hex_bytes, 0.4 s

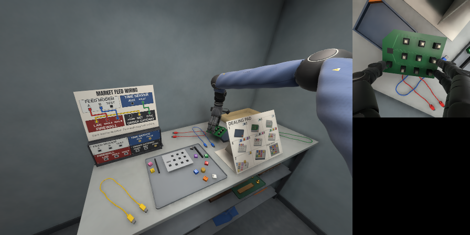R 296 489 776, -1 100 -3, -59 -3 -80, 122, tips 0 -74 177, 15 71 178, -15 69 178. Base. Camera 593, 0 46 89, 100 0 0

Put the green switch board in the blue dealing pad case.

A574468987F3808D514C9800800800800800800800800800800800800
